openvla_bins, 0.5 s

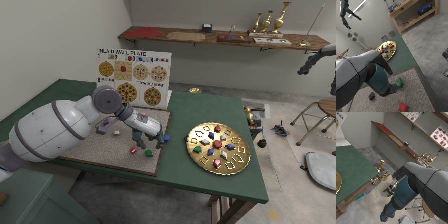R 553 -118 568, 0 74 67, -11 -67 74, 119, tips 21 -13 152, 30 130 154, 6 130 155. L -68 135 619, 4 74 68, -100 2 4, 21, tips 21 -29 153, 22 -87 155, 8 -54 93. Base. Camera 1434, 0 -74 -67

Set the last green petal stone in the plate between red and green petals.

128 128 128 128 128 128 255 128 128 128 128 128 128 128 128 128 120 132 130 129 126 125 43 128 128 128 128 128 128 128 128 128 128 128 128
